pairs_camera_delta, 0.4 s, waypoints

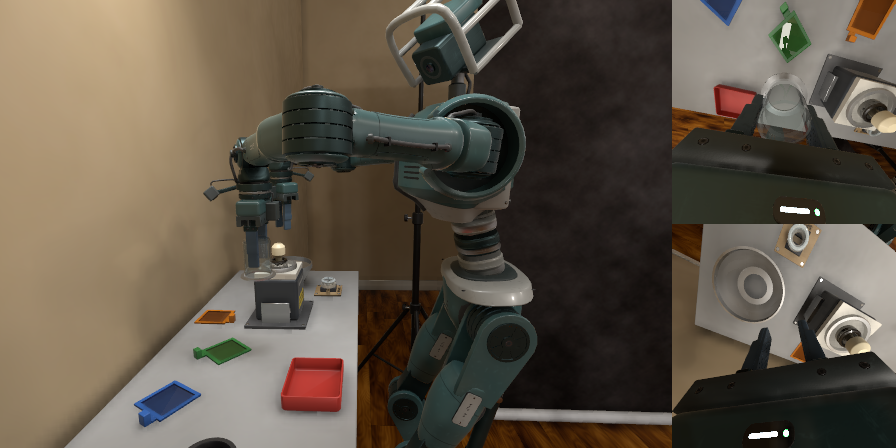R -152 0 1087, 2 98 21, 59 15 -79, 39. L -159 67 775, 1 98 18, 6 -18 98, 57. Base. Camera 425, -1 -98 -19

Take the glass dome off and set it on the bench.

R: position x=+3 y=+3 z=-61 rotation rx=+1.1 ry=+51.3 rz=+10.8 grip=+1 | L: position x=-5 y=+75 z=-57 rotation rx=-0.1 ry=+0.0 rz=+0.0 grip=-7
